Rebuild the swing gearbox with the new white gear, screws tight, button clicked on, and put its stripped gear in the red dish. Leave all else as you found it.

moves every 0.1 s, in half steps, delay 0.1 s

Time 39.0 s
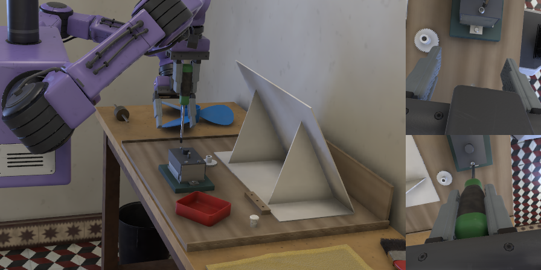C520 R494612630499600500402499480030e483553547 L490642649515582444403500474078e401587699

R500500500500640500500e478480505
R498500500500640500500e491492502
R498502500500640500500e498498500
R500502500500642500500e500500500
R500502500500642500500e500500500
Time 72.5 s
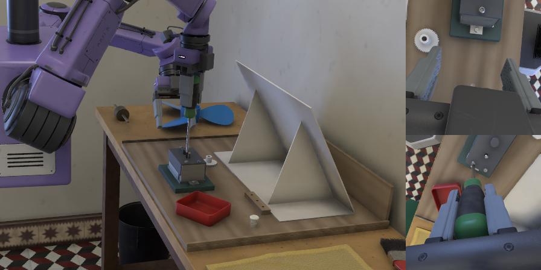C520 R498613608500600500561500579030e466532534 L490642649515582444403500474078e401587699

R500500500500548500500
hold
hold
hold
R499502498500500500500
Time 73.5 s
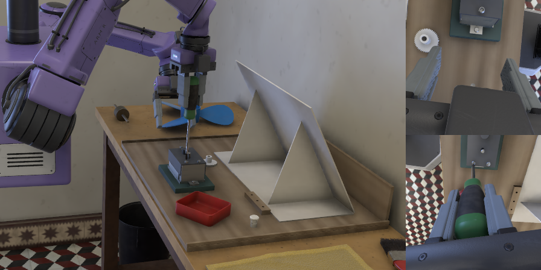C520 R498614607500600499583501556030e464532536 L490642649515582444403500474078e401587699

R500516500502452500500
R498508500502404500500
R499506498502370500500e561520467
R499506498500358502500
R500506498500356502500
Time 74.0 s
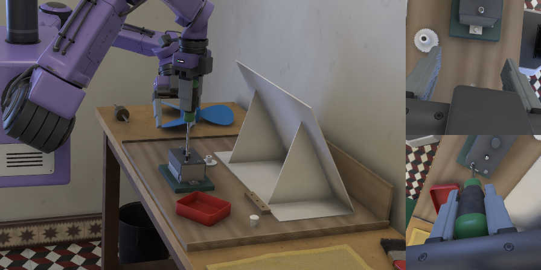C520 R498615607501600500541500591030e469533534 L490642649515582444403500474078e401587699

R500506498500356502500e569538469
R500506498500354502500
R500506498500356502500e568550473
R500506498498354501500
R500506498498356501500e560556479
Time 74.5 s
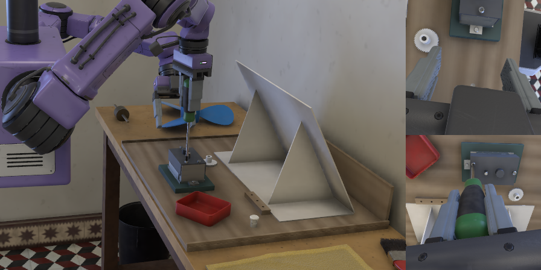C520 R498615607501600501439500579030e483541527 L490642649515582444403500474078e401587699

R501506496498354501500
R501506496500356502500e555562484
R503506497500356502500
R503506497500356500500e545564492
R502506499498354500500
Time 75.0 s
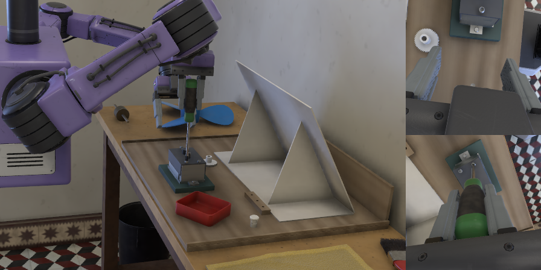C520 R498615607500600501401500483030e494552523 L490642649515582444403500474078e401587699

R502506499498354500500e537570498
R502506499498356500500
R502506499500356500500e530570503
R502506499500356500500
R502506499500356500500e521568507
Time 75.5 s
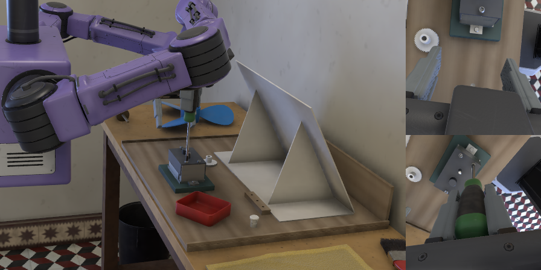C520 R498615607500600501468500405030e501565523 L490642649515582444403500474078e401587699

R502506500500356500500
R502506500500354500500e515574516
R502506500502354500500
R500506500502354500500
R500506500502356500500e505566515
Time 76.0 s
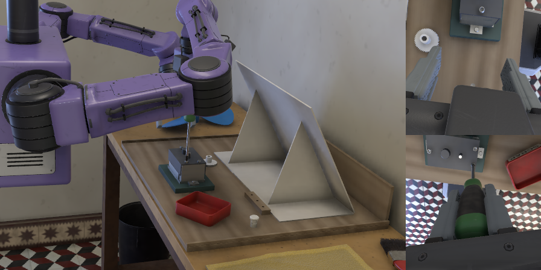C520 R498615607499600500569500428030e505579526 L490642649515582444403500474078e401587699

R500506500502356500500e502554517
R500506500502356500500e502534511
R500506500502356500500e501518504 Le500500500
R498506500500354500500
R498502500500364500500
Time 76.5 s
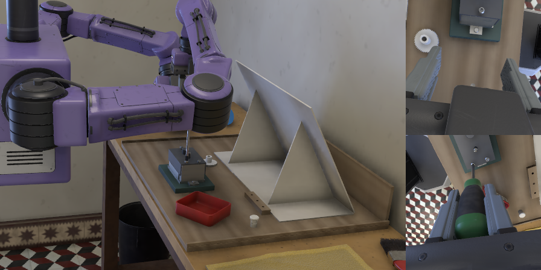C520 R498615607500600500596500527030e505587528 L490642649515582444403500474078e401586699

R500490502500412502500
R500478500500474502500
R500476498501548502500
R499482498500598500500e500448484
R500494500500630500500e499446479
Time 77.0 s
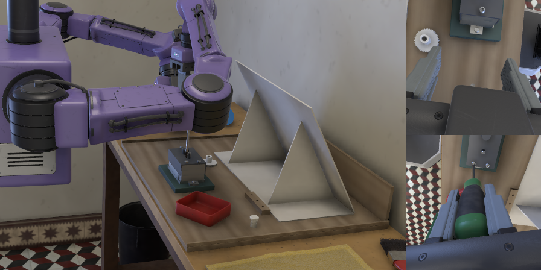C520 R498612607499600500583501556030e505588530 L490642649515582444403500474078e401587699

R502498500500640500500
R502500500500642500500e494442482
R502498499500640500500
R500498498500640500500e488440483
R500498498500640500500
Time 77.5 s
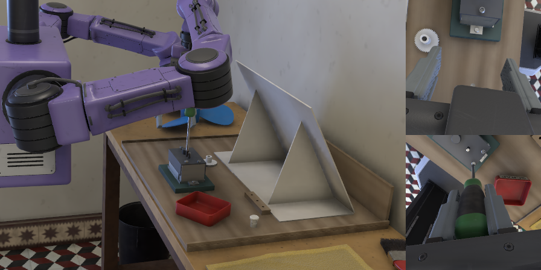C520 R499612607499600500584501446030e503572525 L490642649515582444403500474078e401587699

R500500498500640500500e482442488
R500498498500640500500
R500498498500640500500e475442494
R500498498500642500500
R499498498500642500500e467442499
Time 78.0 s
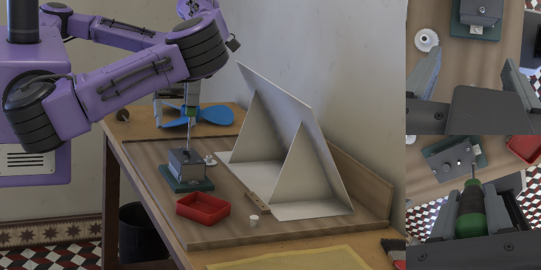C520 R499612607500600501505501400030e500562523 L490642649515582444403500474078e401587699

R499498498500642500500
R498498500500640502500
R498500500500640502500e457444508
R498500500500640502500
R498500500500640500500e454452514
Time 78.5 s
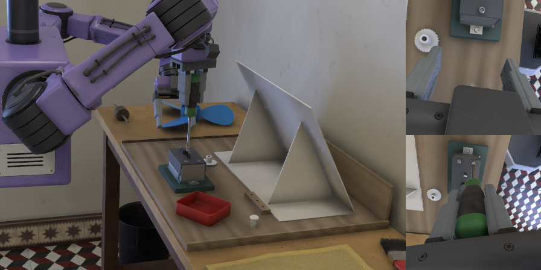C520 R498612607500600501414500448030e491549523 L490642649515582444403500474078e401587699

R498498500500640500500
R498498500500640500500
R500498500500642500500e445460524
R500500500500642500500e451468524
R500500500500640500500
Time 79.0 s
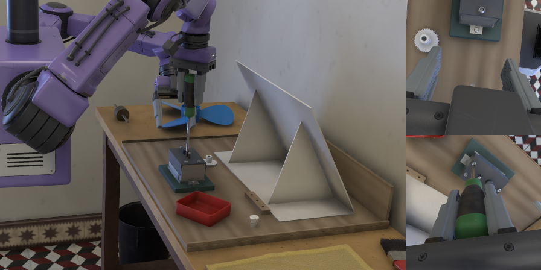C520 R498612607501600500419500559030e478537528 L490642649515582444403500474078e401587699

R500502500500640502500
R500502500500640502500e441476534
R500502502500640500500e452484528
R500502502500640500500e474494516
R500502500500640500500e490498508
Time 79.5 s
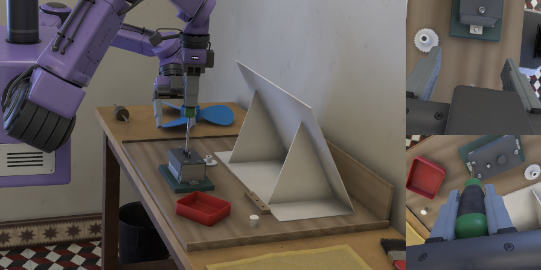C520 R498613608500600500502500600030e468532533 L490642649515582444403500474078e401587699

R500500500500640500500e495500505
R500500500500634500500
R500500500500594500500
R500500500500548500500
hold
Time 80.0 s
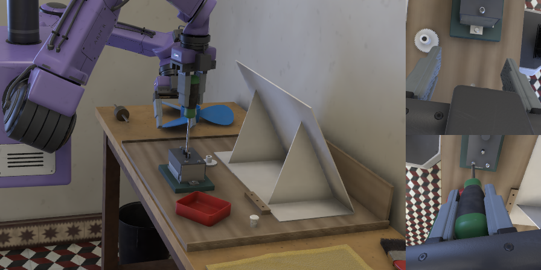C520 R498613608500600500581500559030e464532536 L490642649515582444403500474078e401587699

R500500498500502500500
hold
hold
R500500500498500500500
R500504500
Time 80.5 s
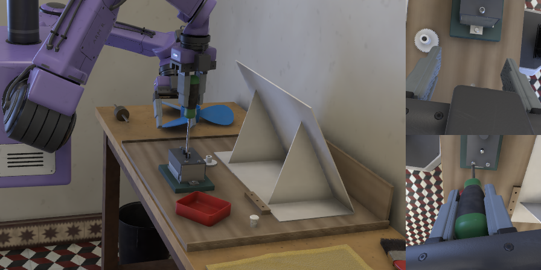C520 R498613607500600500583500556030e463531536 L490642649515582444403500474078e401587699

hold
R500504500e506502499
R500508500e511504498
R498516500500492500500e524508493
R500516498500452500500e544514479
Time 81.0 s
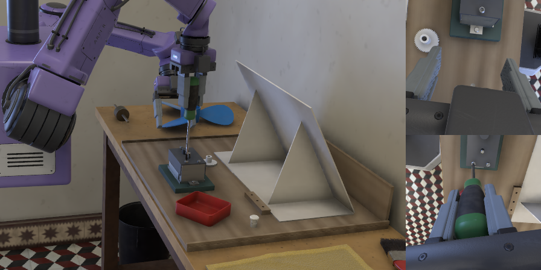C520 R498614608500600499583501556030e464532537 L490642649515582444403500474078e401587699

R499508498500406500500e561518467
R499506498500370502500
R500506498500358502500
R500506498499356504500
R500506498500356502500
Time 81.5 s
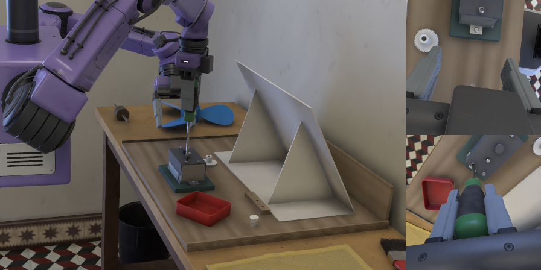C520 R498615608501600500521500598030e474535531 L490642649515582444403500474078e401587699

R499506498500356502500
R501506496500354502500e559548475
R501506496498354501500
R501506496498354501500e560558481
R501506496498356501500
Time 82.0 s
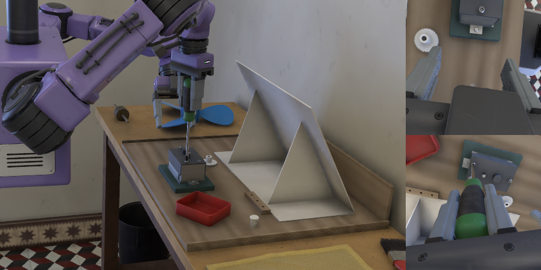C520 R498615607501600501423500564030e486544525 L490642649515582444403500474078e401587699

R503506497498356501500e552562487
R503506497498356501500
R503506497498356500500e543566493
R502506499498356500500
R502506499498356500500e535568500
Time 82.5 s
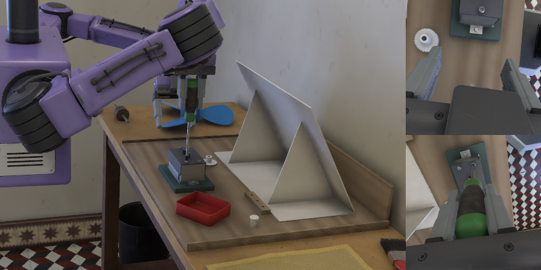C520 R498615607500600501407501463030e497556523 L490642649515582444403500474078e401587699

R502506499500354500500
R502506499500354500500e528570504
R502506499500354500500
R502506500500356500500e520572513
R502506500500356500500
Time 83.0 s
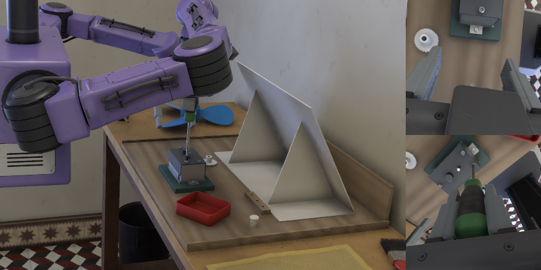C520 R498615607499600501490501401030e503570524 L490642649515582444403500474078e401587699

R502506500500356500500e513570515
R502506500500356500500
R500506500500354500500e506570520
R500506500500354500500
R500506500502354500500e502542511
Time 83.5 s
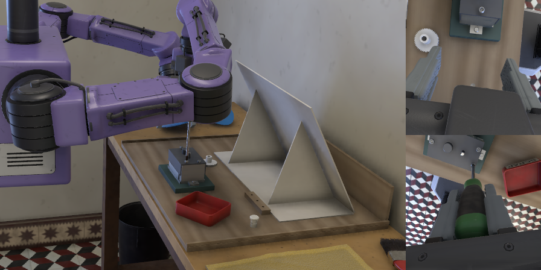C520 R498615608499600499583500444030e505583527 L490642649515582444403500474078e401587699

R500506500502356500500e501520506
R498506500502356500500e500508498
R498506500500356500500
R498504500500364500500
R500490500498412501500
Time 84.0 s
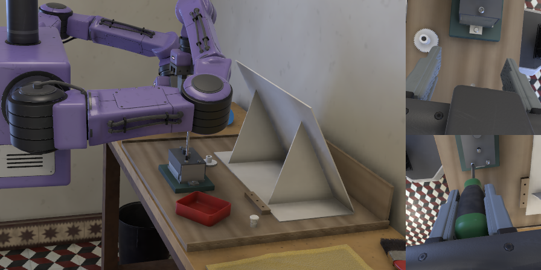C520 R498615607500600500588500547030e505588529 L490642649515582444403500474078e401588699

R500478500500472502500
R500476500500544500500e499466498
R498484500500594500500e499456485
R500494500500624500500e500452484
R502498500500634500500
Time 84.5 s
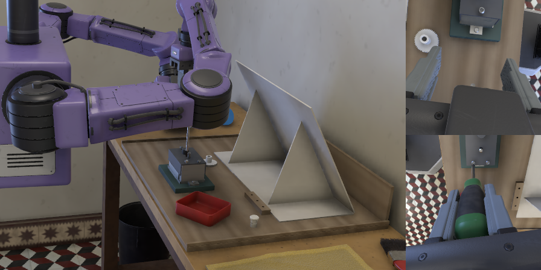C520 R498612608500600499592501540030e505586529 L490642649515582444403500474078e401587699

R502498499500634500500
R500500498500634500500e492440482
R500498498500634500500
R500498498500636500500e487444487
R500498498500636498500
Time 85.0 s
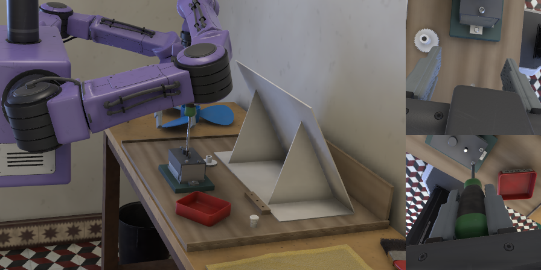C520 R499612607499600500582501443030e504573525 L490642649515582444403500474078e401587699

R500500498500634500500e480444489
R500500498500634500500
R500500498500634500500e474446496
R499500498500634500500
R499502498500634500500e469448499
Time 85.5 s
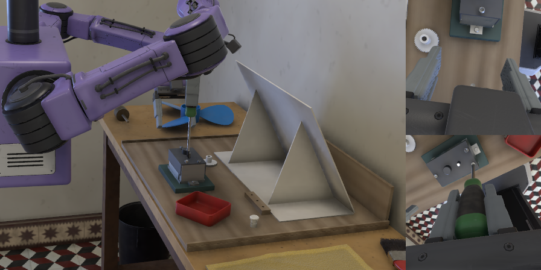C520 R499612607499600501494501400030e499560523 L490642649515582444403500474078e401587699

R498504500500634500500
R498504500500628500500e466452506
R500502500500590500500
hold
hold
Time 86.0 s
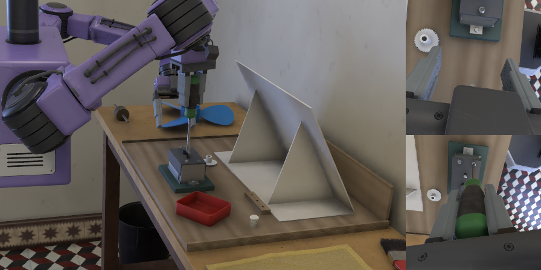C520 R498613607500600501419501442030e492549523 L490642649515582444403500474078e401587699

hold
R498498500500500500500
R498498500
hold
hold
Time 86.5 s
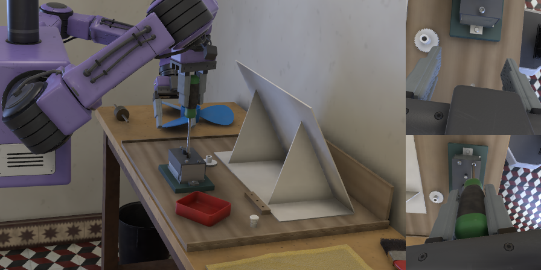C520 R498613607500600501417501444030e492549523 L490642649515582444403500474078e401587699

R498502500
R498502501
R496502501500500502500
R498502501
R498510500
R500518500500492500500
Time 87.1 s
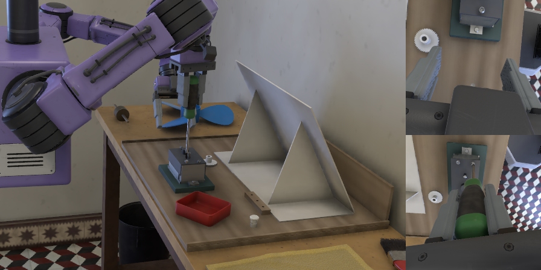C520 R498613607499600501418500443030e492549524 L490642649515582444403500474078e401587699

R500516498500454498500
R500508500500408500500e530540497
R500504498500374500500e538556496
R502506500500362502500
R502506500500360502500e535564498
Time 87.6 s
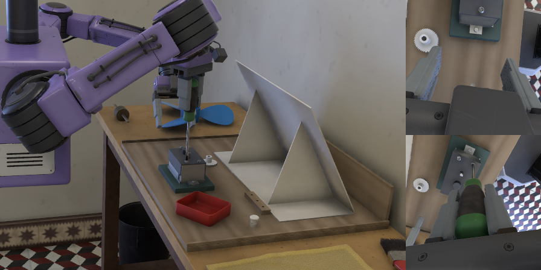C520 R498615607500600500448500414030e495554523 L490642649515582444403500474078e401587699

R502506500500360500500
R500506500502360500500e532570503
R500506500501360502500
R501506502501360502500
R500506502501360502500e519564508
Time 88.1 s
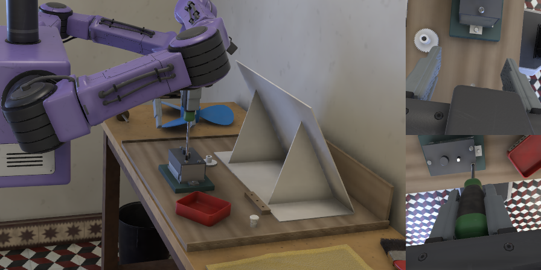C520 R498615607500600500548500412030e502567524 L490642649515582444403500474078e401587699

R500506502501360502500e516568510
R498504501501360502500
R498504501501360502500e510572517
R498504501501360502500
R498504500501360502500
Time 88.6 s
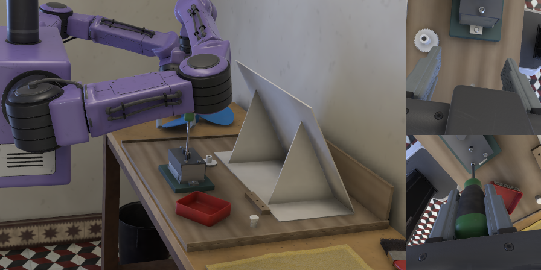C520 R498615608500600499600500498030e505579527 L490642649515582444403500474078e401587699

R498502500501370502500e501558515
R498490500501416502500
R498478500500472502500
R500474500500528502500
R502482500500564500500
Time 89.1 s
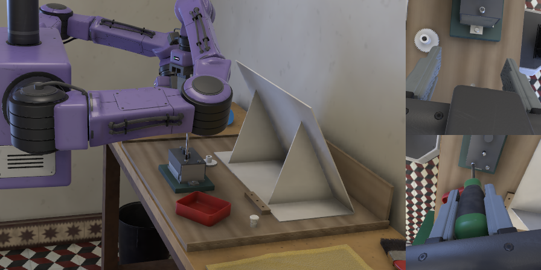C520 R498614608500600499573500568030e505588530 L490642649515582444403500474078e401588699

R504492501500596500500e498458489
R508496502500618500500e497454487
R508496502500630500500e493444484
R508496502500634498500e491444488
R506494501500636498500
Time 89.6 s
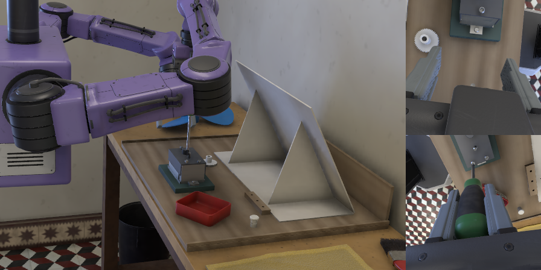C520 R499611608499600499600501505030e504578528 L490642649515582444403500474078e401587699

R506494501500636498500
R508496502500636498500e479438491
R508496502500634500500e479442495
R506496501500634500500e476444498
R506494501500636500500
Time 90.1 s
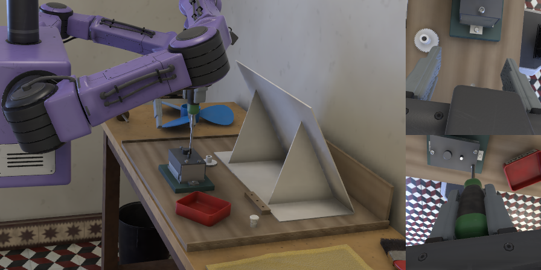C520 R500611609500600500556500417030e501565525 L490642649515582444403500474078e401587699

R506496501500636498500e469444501
R506494501500636498500
R506496501500634500500e466450506
R508494502500636500500
R508496502500636500500e460454513
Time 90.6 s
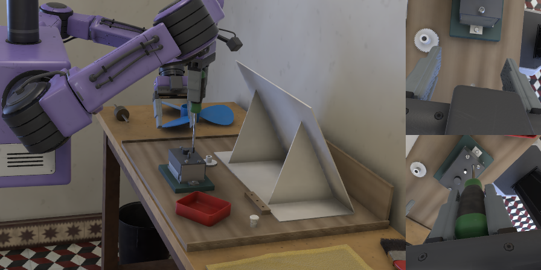C520 R502610609500600500458500409030e494552525 L490642649515582444403500474078e401587699

R506494501500636500500e458456515
R506496501500634500500
R506494501500634500500
R508496502499634498500e451462524
R506496501500636500500e451468524
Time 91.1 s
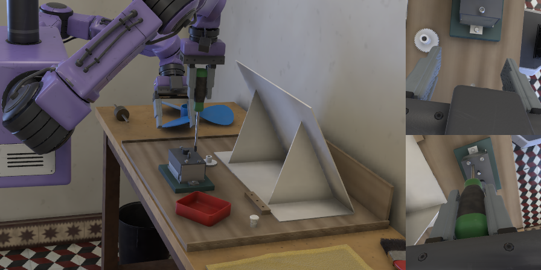C520 R503609609500600500401500489030e484542529 L490642649515582444403500474078e401587699

R506496501500636500500
R506496501500634500500
R506496501500628498500e452478530
R506500501500616498500
R504514501500584498500
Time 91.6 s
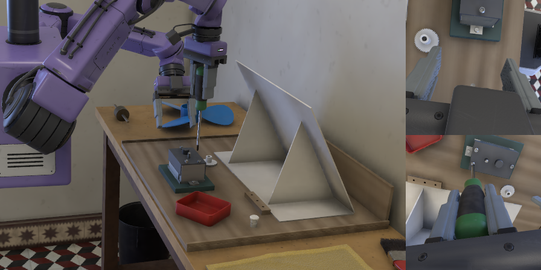C520 R505608610500600500438500579030e473536534 L490642649515582444403500474078e401587699

R504526499500550500500
R502524499500520500500
hold
R500502500500502500500
hold
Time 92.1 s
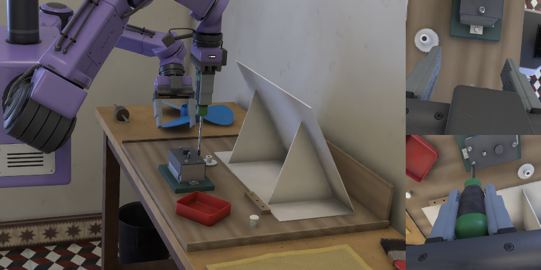C520 R506612610500600500474500597030e469535537 L490642649515582444403500474078e401587699

hold
R500508500
R500514500500498498500
R500514500
R500508498500500498500
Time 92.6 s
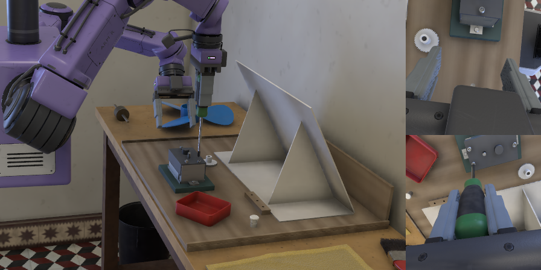C520 R505613610500600500475500597030e469536538 L490642649515582444403500474078e401587699

R500510498
R500516498500492500500
R498514500500452500500
R498508500500406502500
R499506498500372502500e559524468
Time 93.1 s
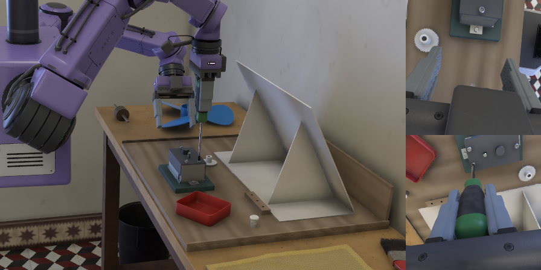C520 R505616610501600500468500595030e470536538 L490642649515582444403500474078e401587699

R500506498499358504500
R501506496499356504500
R500506498499356504500e562542471
R500506498500356502500
R500506498498356501500
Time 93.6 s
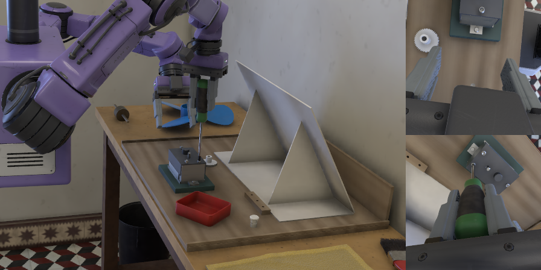C520 R506616610501600501403501523030e482541531 L490642649515582444403500474078e401587699

R502506499500356502500e554552480
R502506499500356502500
R502506499500356502500
R502506499500356500500e542558489
R502506500500356500500
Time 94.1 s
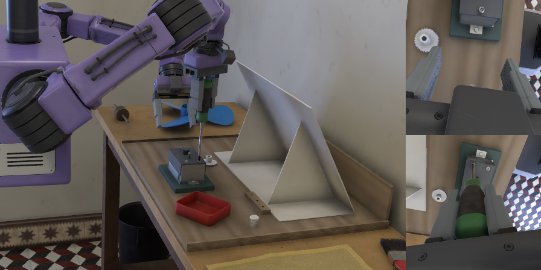C520 R506616610500600501434500425030e493552527 L490642649515582444403500474078e401587699

R502506500500356500500e538564494
R502506500500356500500
R502506500502356500500
R500506500502356500500e526562502
R500504502502356500500
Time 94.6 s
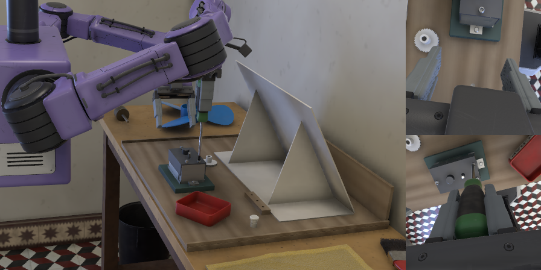C520 R506616610500600500535500406030e500563527 L490642649515582444403500474078e401587699

R500504502500354500500e521568509
R500506502500354502500
R500504502501356502500
R498504500501356502500e512566511
R498504500501356502500
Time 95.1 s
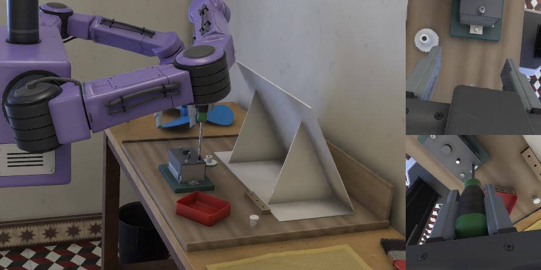C520 R506616610500600499599500487030e503576529 L490642649515582444403500474078e401587699

R498502500501364502500
R498490500
R498478500501474502500
R498476500501548502500
R500484500500598500500e494452490
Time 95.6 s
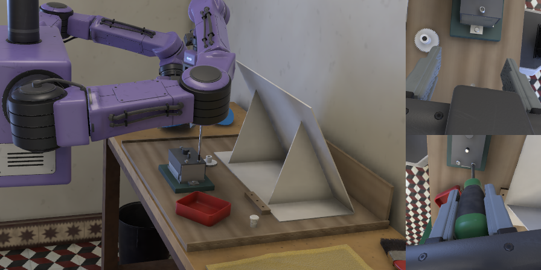C520 R506614610500600499579500562030e504584530 L490642649515582444403500474078e401587699

R502494500500630500500e493448488
R502498500500640500500
R502498499500642500500e489444487
R500498498500640500500
R500498498500640500500
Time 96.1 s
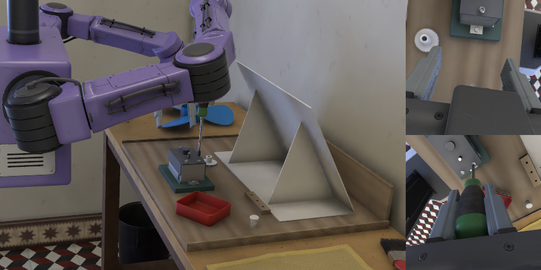C520 R506613611499600500597501478030e502572528 L490642649515582444403500474078e401587699

R500498498500640500500e479442493
R500498498500642500500
R500498498498640500500e474448498
R500498498498640500500
R499498498500640500500e470450503
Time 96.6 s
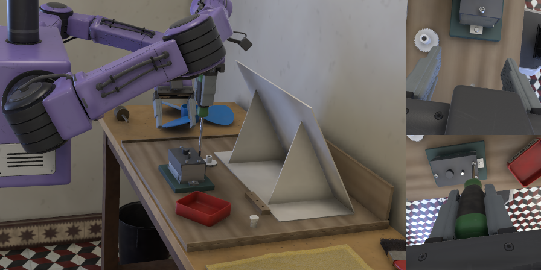C520 R506612610499600500528501404030e498560526 L490642649515582444403500474078e401587699

R499498498500642500500
R499500498500642500500
R499500498500640500500e458450513
R498500500500640500500
R498498500500640500500
